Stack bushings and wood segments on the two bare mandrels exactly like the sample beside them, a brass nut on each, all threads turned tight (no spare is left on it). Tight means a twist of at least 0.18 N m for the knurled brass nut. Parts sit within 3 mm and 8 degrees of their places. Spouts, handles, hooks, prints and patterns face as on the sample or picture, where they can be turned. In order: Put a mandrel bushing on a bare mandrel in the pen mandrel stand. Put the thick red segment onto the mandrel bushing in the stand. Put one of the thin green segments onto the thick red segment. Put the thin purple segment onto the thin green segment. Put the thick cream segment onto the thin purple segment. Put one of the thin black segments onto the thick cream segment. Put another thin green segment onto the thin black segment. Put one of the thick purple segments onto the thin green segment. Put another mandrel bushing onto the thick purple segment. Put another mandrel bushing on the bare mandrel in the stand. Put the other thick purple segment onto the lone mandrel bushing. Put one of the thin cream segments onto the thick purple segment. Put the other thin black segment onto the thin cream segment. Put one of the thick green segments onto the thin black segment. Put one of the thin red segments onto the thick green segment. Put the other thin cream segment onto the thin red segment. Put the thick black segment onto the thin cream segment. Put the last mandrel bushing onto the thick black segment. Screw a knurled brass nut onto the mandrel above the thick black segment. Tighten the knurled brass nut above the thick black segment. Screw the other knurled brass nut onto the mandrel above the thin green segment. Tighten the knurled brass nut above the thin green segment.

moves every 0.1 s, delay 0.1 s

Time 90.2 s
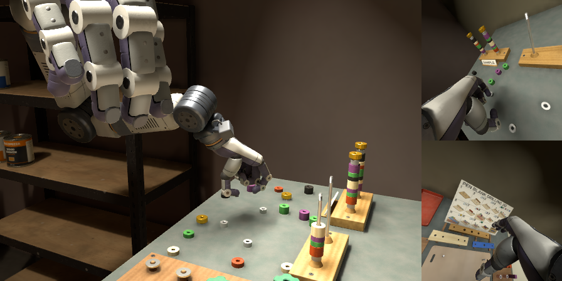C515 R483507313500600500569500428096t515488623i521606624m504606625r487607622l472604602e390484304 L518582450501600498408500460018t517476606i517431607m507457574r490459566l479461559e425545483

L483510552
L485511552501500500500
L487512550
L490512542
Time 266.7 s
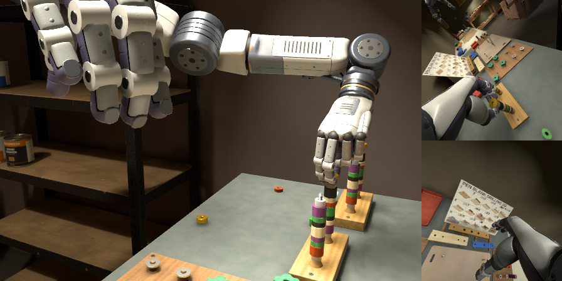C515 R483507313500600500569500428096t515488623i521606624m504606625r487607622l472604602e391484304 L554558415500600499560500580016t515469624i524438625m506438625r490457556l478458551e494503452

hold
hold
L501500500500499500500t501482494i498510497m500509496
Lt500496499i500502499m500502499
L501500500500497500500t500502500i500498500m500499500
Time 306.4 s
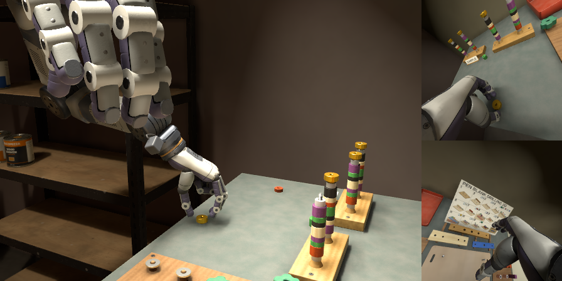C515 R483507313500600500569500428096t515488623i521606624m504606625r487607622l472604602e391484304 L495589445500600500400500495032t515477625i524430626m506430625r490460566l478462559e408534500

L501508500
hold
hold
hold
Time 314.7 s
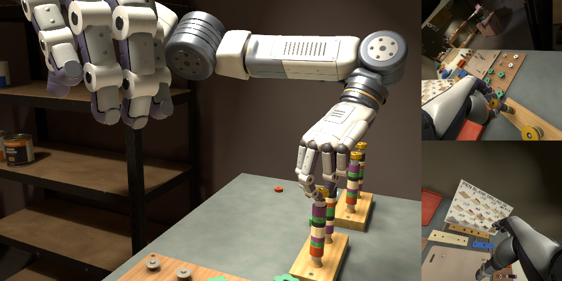C515 R483507313500600500569500428096t515488623i521606624m504606625r487607622l472604602e391484304 L544557396500600500584500554018t515470624i524438625m506437624r490457556l478458551e494503439

hold
L500501500501500500500
hold
hold
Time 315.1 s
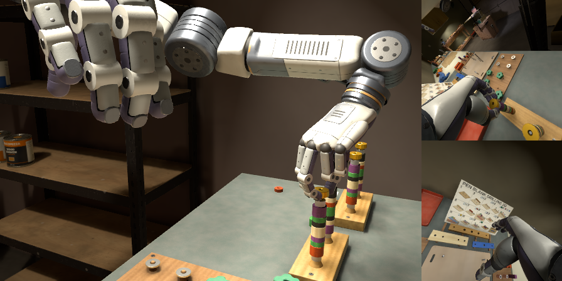C515 R483507313500600500569500428096t515488623i521606624m504606625r487607622l472604602e390484304 L544557396500600500586500552018t515470624i524438625m506437625r490457556l478458551e494502436

hold
L501502501500499500500t501495499i499503499m500502500
L501503500500496500500t500499500i500501500m500501500
L501503500500490500500t500502500i500498500m500498500
L501503500500482500500t500504500i500496500m500496500
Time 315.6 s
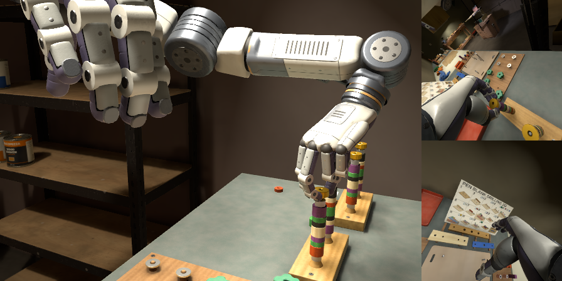C515 R483507313500600500569500428096t515488623i521606624m504606625r487607622l472604602e390484304 L544557396500600500584500554019t515471624i524437626m507437625r490457556l478458551e494502436

L501501501500466500500t500504500i500495500m500495500
L500500501500452500500i500497500m500497500
L499499502499445500500i500497500r500500501l500500501
L498498501499442499500m500499500r500502503l500502504
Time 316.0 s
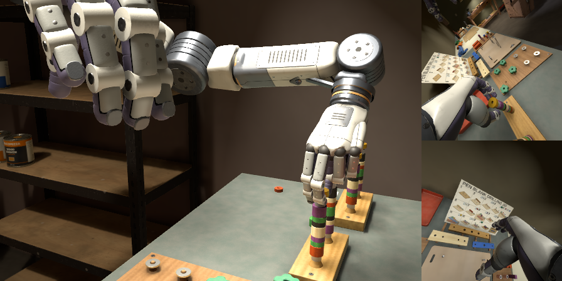C515 R483507313500600500569500428096t515488623i521606624m504606625r487607622l472604602e390484304 L544558396500600501548499588028t515475624i524433626m507432625r490457556l478458551e490512450

L499498500499442499500r500503504l500501503e468530544
L499499499499442500500r500503504l501502505
L500500499499442500500r500501506l501500503
L499500499499442500500l500500503e474522510
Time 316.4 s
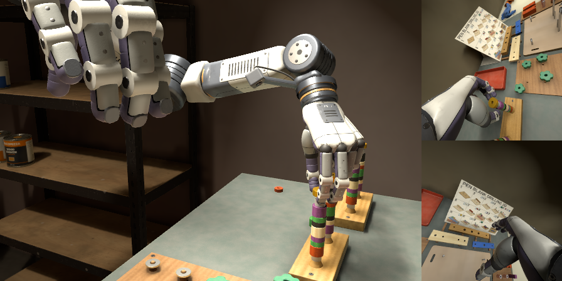C515 R483507314500600500569500428096t515488623i521606624m504606625r487607622l472604602e391484304 L544558396500600501472499596029t514475624i524431626m507431625r490460561l478460555e478524467

L499500499499442500500l500500503
L499500499500442500500r500500502l500500502
L500500499500441500500
L500500498501442500500r500500501l501500501
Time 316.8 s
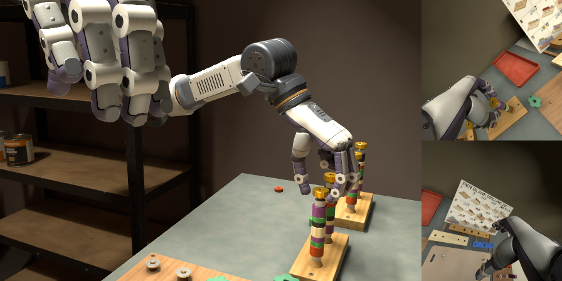C515 R483507314500600500569500428096t515488623i521606624m504606625r487607622l472604602e391484304 L543558396499600500412500548029t514475624i524431626m507431625r490460565l478460558e469532467

L501500498501442500500
L500500498501441500500
L500501498501442500500l500501501
L499501498501443501500
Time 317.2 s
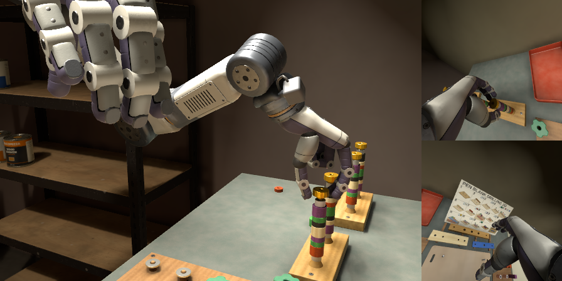C515 R483507313500600500569500428096t515488623i521606624m504606625r487607622l472604602e391484304 L544558396501600499404500472029t514475624i524431626m507431625r490460566l479460559e466538449

L499500498501452501500
L499500498501463501500t501495500i500506500m500504500
L499500499501477501500
L500500500501489501500t500495500i500506500m500504500
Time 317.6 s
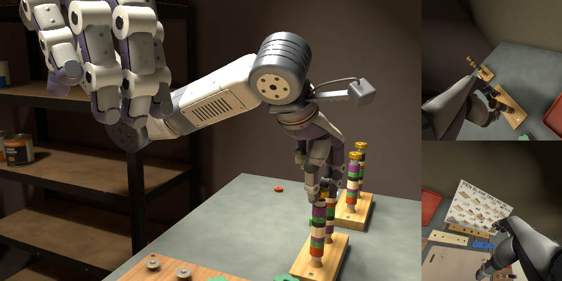C515 R483507313500600500569500428096t515488623i521606624m504606625r487607622l472604602e391484304 L544558395501600499436500423025t515473624i524434626m507433625r490460566l479461560e467536430

L500500501501498501500t500495500i500504500m500505500
L500500500500506500500t500501500i500501500
L499500500500518500500t500499499i499502499m499500500
L499500500500530500500t500493498i499505499m500502499r500500499l500500499
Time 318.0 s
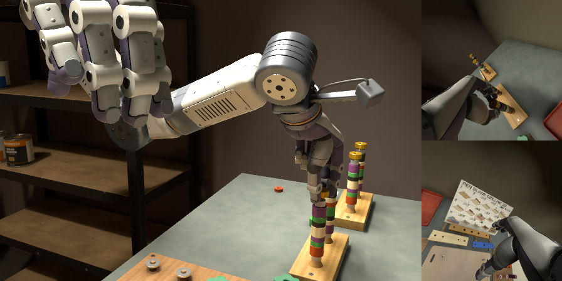C515 R483507313500600500569500428096t515488623i521606624m504606625r487607622l472604602e391484304 L544558396500600500437500423021t515472625i524436626m507436626r490460566l479461560e468535427

L500500500500542500500t501488497i499507498m500503498r500500497l501500497
L500500500500550500500t501487497i499508498m500505498e497507551
L500500501500554500500t500488497r500500497l501499497
L500500501500555500500t500487496m500505498r500500497l501499497
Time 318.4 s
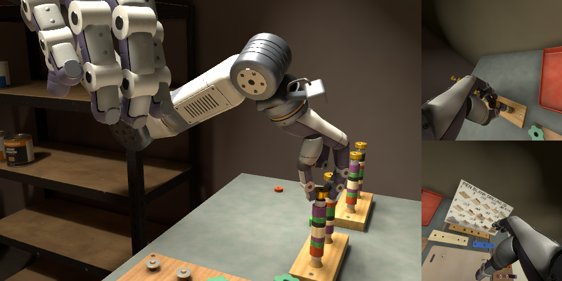C515 R483507313500600500569500428096t515488623i521606624m504606625r487607622l472604602e390484304 L544558396500600500405500470018t516470624i524438626m506437625r490460563l479461557e466539442

L500500501499556500500i499508497
L500500501499555500500r500500497l500500498
L500499501499556500500r500499497l500500498
L500499501499556501500
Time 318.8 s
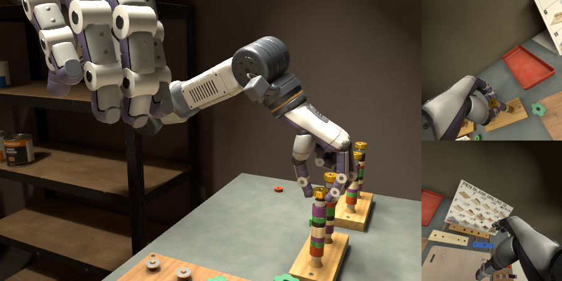C515 R483507314500600500569500428096t515488623i521606624m504606625r487607622l472604602e391484304 L543558396500600501410500543017t515469624i525438625m506437625r490460560l479460554e467536462

L501499501499555501500t500488497i498508498r500499497l500499498
L501499501499555500500
L501499501499555500500e524478491
L501500500499556500500r500499499l500499499
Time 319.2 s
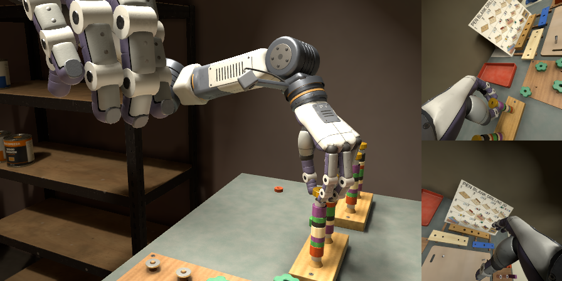C515 R483507313500600500569500428096t515488623i521606624m504606625r487607622l472604602e390484304 L544558396500600501463499593017t515469624i524437626m506436625r490459557l478459552e475526470

L501500500499556501500
L501499500500555501500
L501500500500556500500r499499499
L501500500500555500500
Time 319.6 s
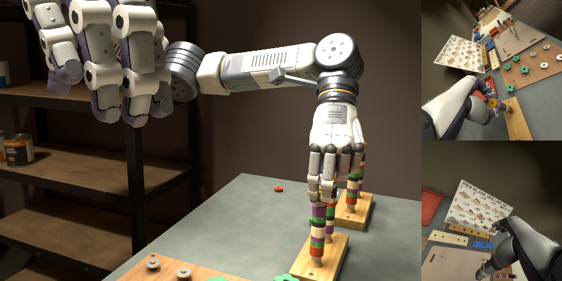C515 R483507314500600500569500428096t515488623i521606624m504606625r487607622l472604602e390484304 L544558396500600501536499593017t515469624i524438626m506436625r490458557l478458551e485517459

L501499500499549500500
L500499499500539500500
L500499499500523500500
hold
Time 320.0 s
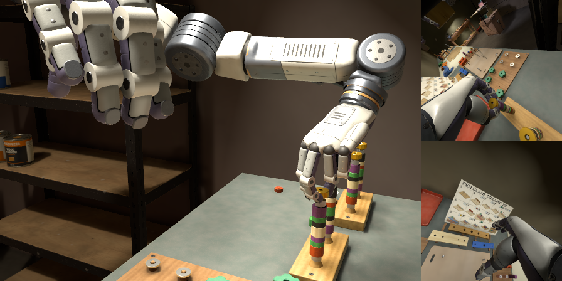C515 R483507313500600500569500428096t515488623i521606624m504606625r487607622l472604602e391484304 L544558396499600500583501556017t515470624i524438626m506437625r490458556l478458551e494504440

L500499500500502499500
hold
hold
hold
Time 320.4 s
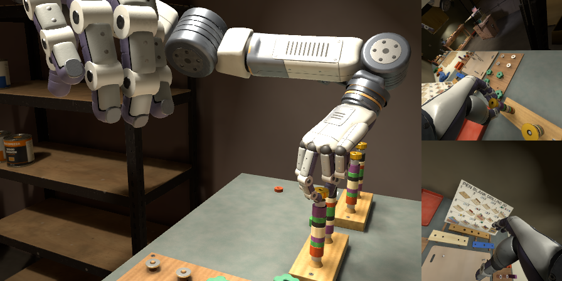C515 R483507313500600500569500428096t515488623i521606624m504606625r487607622l472604602e391484304 L544558396500600500585500552017t515470624i524438626m506437625r490458556l478458551e494502437

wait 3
L500498500
hold
hold
L500498500500499500500t500491497i499506498m500504498r500499500
L500498500500496500500t500497499i500502499m500501499r500499500
L500498500500490500500t500501500i500499500m500499500r500501500
L500499500500482500500t500503500i500497500m500497500r500501500
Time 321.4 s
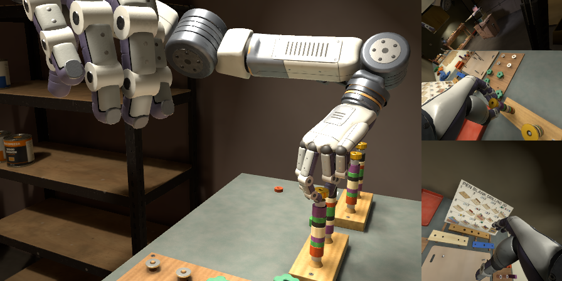C515 R483507313500600500569500428096t515488623i521606624m504606625r487607622l472604602e390484304 L544558396500600500584500554018t515470624i524437626m507436625r490457556l478458551e494503438

L500500501500467500500t500505500i500495500m500495500
L500500501500452500500t500505500i499493500m500495500r500500503l500501501
L499500502500444500500t500503500i499496500m500497501r500501504l501502505
L499500501500443500500r500501507l500501504
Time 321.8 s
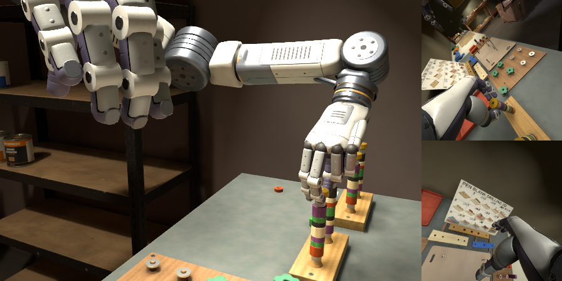C515 R483507313500600500569500428096t515488623i521606624m504606625r487607622l472604602e390484304 L544557396500600501555499583028t515475624i524432626m507432625r490458557l478459552e490512451

L499500501499443500500l500501503
L499500500499442500500r500500504l500500502
L499500499499441500500i500501500r500500502e473521526
L499500499499442500500r500500502l501500502
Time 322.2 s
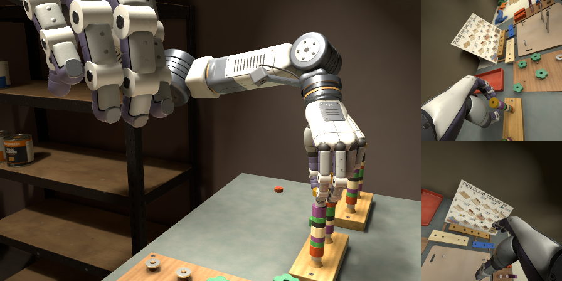C515 R483507314500600500569500428096t515488623i521606624m504606625r487607622l472604602e390484304 L544557396500600501481499598030t515476624i524430626m507430626r490459563l478460556e479522469

L499500499499442500500r500500502e479524496
L500500499500442500500l500500502
L499501498500441500500
L500501498501442500500l500500501
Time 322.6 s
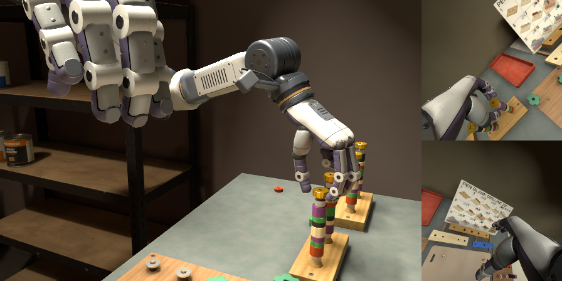C515 R483507314500600500569500428096t515488623i521606624m504606625r487607622l472604602e391484304 L544557396500600500417500556030t515476624i524431626m507431626r490459566l478460558e470531469

L500501498501442500500
L500500499501442500500
L499501499501441501500l501501501
L499501498501444501500
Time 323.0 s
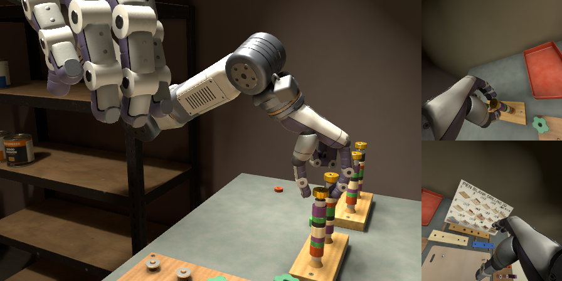C515 R483507313500600500569500428096t515488623i521606624m504606625r487607622l472604602e391484304 L544557396501600499402500481030t515476624i524431626m507431626r490459566l478460559e467537451

L499501497501452501500
L499500498501463501500t500495500i500506500m500506500
L499500499501478501500
L499500500501489501500i500507499m500506499
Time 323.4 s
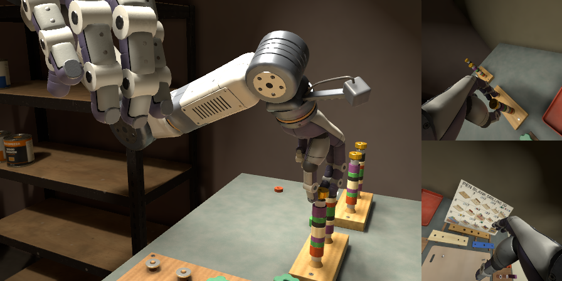C515 R483507313500600500569500428096t515488623i521606624m504606625r487607622l472604602e391484304 L544557396501600499434500425028t515475624i524432626m507431626r490459566l479461560e468535431

L500500500501498500500t500496500i500507499m500506499
L500500500500506500500t500499499i500502499m500502499
L499500499500518500500t501494498i499503499m500503499r500500499l500500499
L499500500500530501500t501489497i499505498m499504498r500500497l500500497e497507531
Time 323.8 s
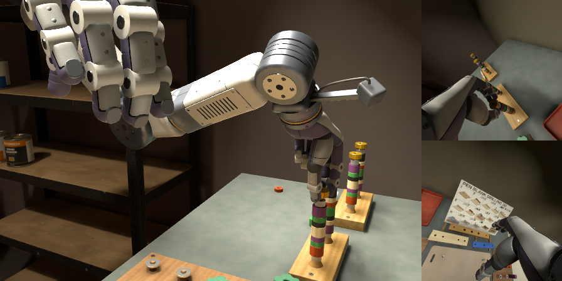C515 R483507314500600500569500428096t515488623i521606624m504606625r487607622l472604602e391484304 L544557396501600500439500421020t515472625i524438626m507437626r490459566l479461560e469535429

L500500500500542500500t500491498l501500497
L500500500500550500500r500500497
L499500501500554500500t500491498r500500497l501499497
L499500501500555500500t500490497i499506498e501494556
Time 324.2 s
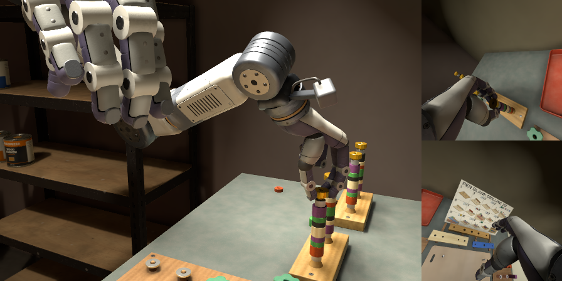C515 R483507313500600500569500428096t515488623i521606624m504606625r487607622l472604602e390484304 L544557396500600500408500462018t515471624i524437625m506437625r490460563l479461557e467537444

L500500500499555500500t500489497i499507498m500505498r500500497
L500499501499555500500t500489497r500500497l500500498
L500499501499555500500l500500498
L500499501499555501500i498508498r500499497l500500498
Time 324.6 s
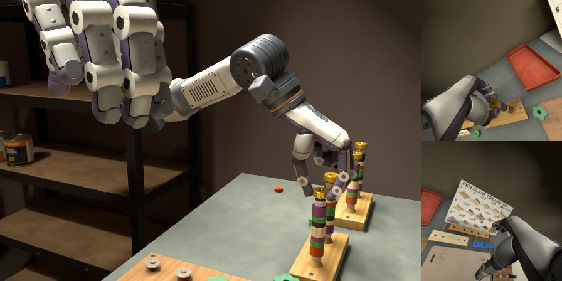C515 R483507314500600500569500428096t515488623i521606624m504606625r487607622l472604602e390484304 L544557396500600501406500535017t515470624i524437625m506437625r490460560l479460554e469533464

L500499501499555501500l500499498
L501499501499555501500e520478502
L501500501499555500500
L501500501499555500500r500499499l500499499
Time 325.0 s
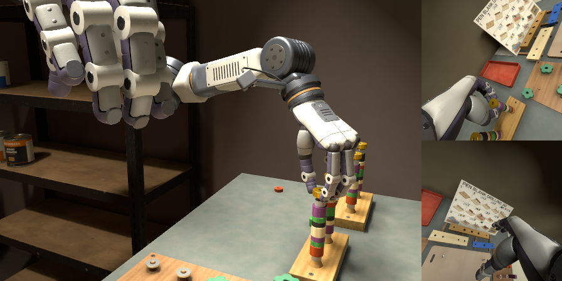C515 R483507313500600500569500428096t515488623i521606624m504606625r487607622l472604602e390484304 L544557396500600501455499589018t515470624i524437626m506437625r490459557l479459552e476524472

L501500501500555500500
L501500500500556501500
L501500500500556501500r499499499
L501499500500554501500
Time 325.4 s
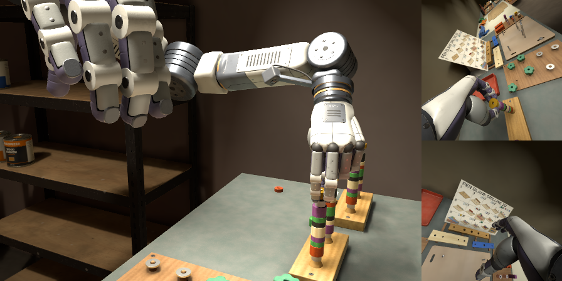C515 R483507313500600500569500428096t515488623i521606624m504606625r487607622l472604602e390484304 L544558396500600500528500596018t515470624i524437626m506437625r490458556l478459551e486516460

L500499500500548500500
L500499500501539500500
L500499500501524500500
hold
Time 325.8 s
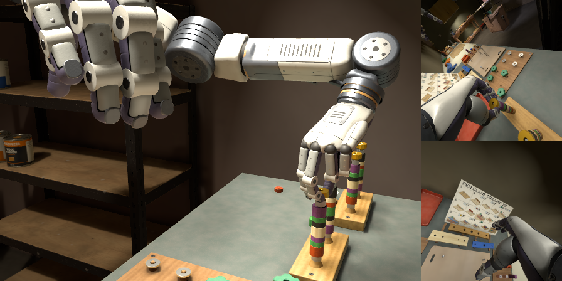C515 R483507313500600500569500428096t515488623i521606624m504606625r487607622l472604602e391484304 L544558396500600499580500560018t515470624i524437626m506437625r490457556l478458551e494504441

hold
hold
hold
L500500500501499500500t500494499i499504499m500503499
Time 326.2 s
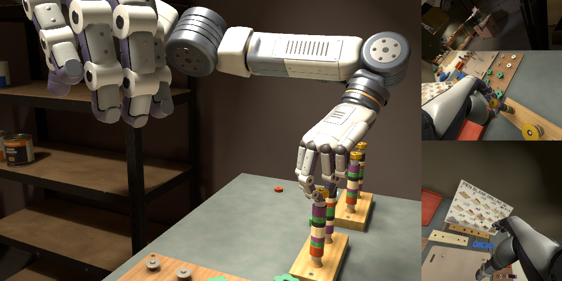C515 R483507314500600500569500428096t515488623i521606624m504606625r487607622l472604602e391484304 L544557396500600500585500552018t515470624i524437626m506437625r490457556l478458551e494502437

L500500500500496500500t500501500i500501500m500501500
L500500500500490500500t500502500i500498500m500498500
L500500501500482500500t500504500i500496500m500495500
L501501501500467500500i500495500
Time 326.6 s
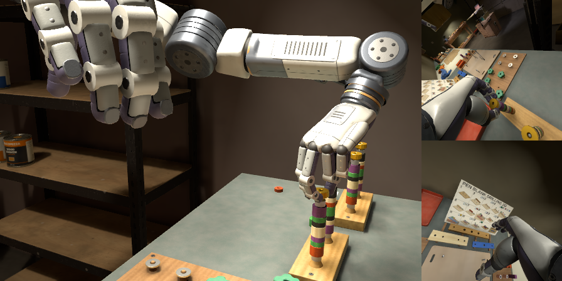C515 R483507313500600500569500428096t515488623i521606624m504606625r487607622l472604602e390484304 L544557396500600500582500557020t515472624i524436626m506437625r490457556l478458551e494503439

L500501501500452500500t500502500
L499500501500444500500i500497500m500498500r500500503l500501504
L499499501499442500500t500501500r500501504l500501503
L499499500499442500500r500502507l501502506
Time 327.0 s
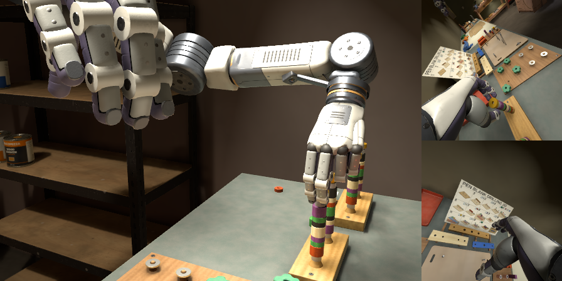C515 R483507313500600500569500428096t515488623i521606624m504606625r487607622l472604602e390484304 L544558396500600501538499592027t515474624i524432626m506432625r490457556l478459551e487514457

L499499500499442500500m501499500r500501504l500500503
L499500499499442500500r500499504l500500503e475518528
L499500499499443499500r500500502l500500502
L499500499500443500500r500500502e480522497
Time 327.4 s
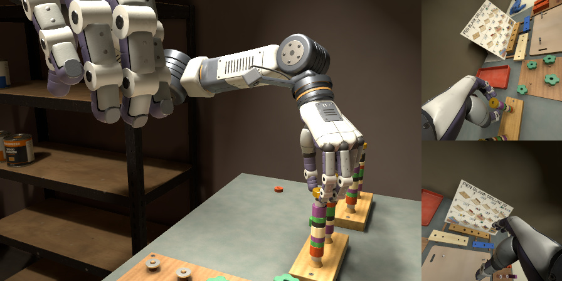C515 R483507313500600500569500428096t515488623i521606624m504606625r487607622l472604602e390484304 L544557396500600501462499592029t515475624i524431626m506431625r490459563l478460557e477522472

L500500499500443500500
L500500499500442500500r500500501l501500501
L500501498500441500500r500501501
L500500498501442500500
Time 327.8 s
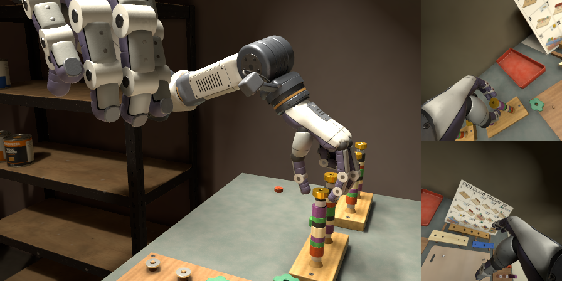C515 R483507314500600500569500428096t515488623i521606624m504606625r487607622l472604602e390484304 L544557396500600499408500539029t515475624i524431626m507431625r490459565l478460558e470531468

L500501499501441501500r500501501l500501501
L500501499501441501500
L500501498501443501500
L499500497502453501500
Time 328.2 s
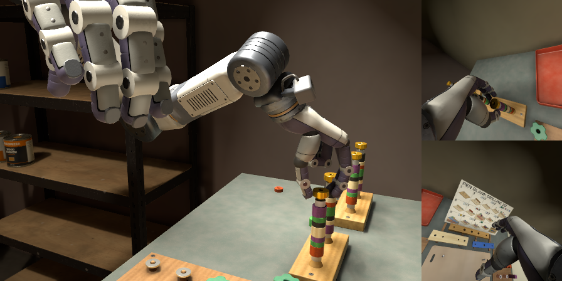C515 R483507313500600500569500428096t515488623i521606624m504606625r487607622l472604602e391484304 L544557396500600498407500462029t515475624i524431626m507431625r490460566l478461559e468536447

L498500498502464501500t500496500i500506500m500505500
L499500499501477501500
L499501500500488500500i500506499m500505500
L500500500500498500500t500497500i500507499m500505500
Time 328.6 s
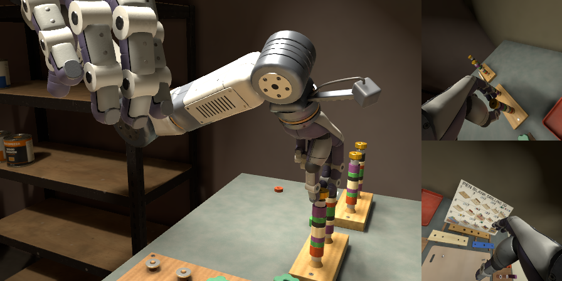C515 R483507313500600500569500428096t515488623i521606624m504606625r487607622l472604602e390484304 L544557395500600500438500421023t515473624i524435626m507434625r490460566l478461560e470534431

L499500500501506500500t500501500i500501500m500505500
L500500500501518501500t500498500i500501500m500501500e500505520
L499501500500530501500t501492498i499503499m499502498r500500498l501499498
L500500500500542500500t501488497i499506498m499504497r500500497
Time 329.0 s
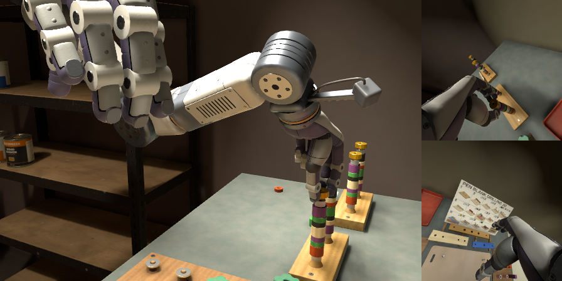C515 R483507314500600500569500428096t515488623i521606624m504606625r487607622l472604602e391484304 L544557396500600500433500425021t515473624i524436626m507437626r490460566l478461560e470534433

L500500500499550500500t501492498i499505498l501499497
L500499501499554500500t500492498i499506498r500500497e498498557
L500499501499555500500t500491498m500505499r500500497l501500498
L500499500500555500500t499489497i499507498l500500498
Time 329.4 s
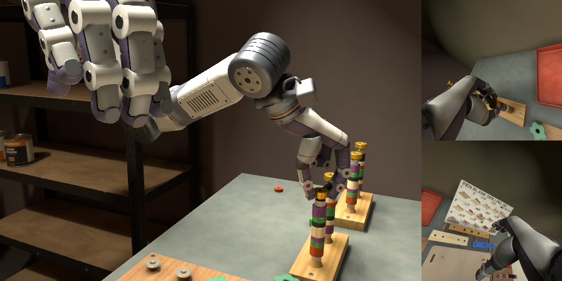C515 R483507313500600500569500428096t515488623i521606624m504606625r487607622l472604602e391484304 L544558396500600500402500480018t516470624i524437625m506438624r490460563l479460557e469536451

L500499500500555500500t499488497i499508498m500506498r500500497l500500498
L500499500499555500500l500500498
L500499501499555500500r500499497l500499498
L500499501499555500500l500499498
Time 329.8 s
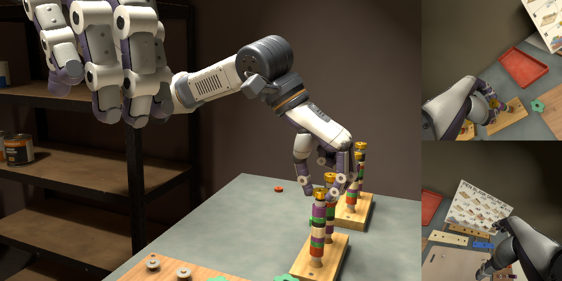C515 R483507313500600500569500428096t515488623i521606624m504606625r487607622l472604602e390484304 L544558396500600501415499552017t515470624i524438625m506438625r490460560l479460554e471529469

L500499501499555501500
L501499501499555501500r500499498l500499498e521482487
L501499501499555501500
L501499500499555501500
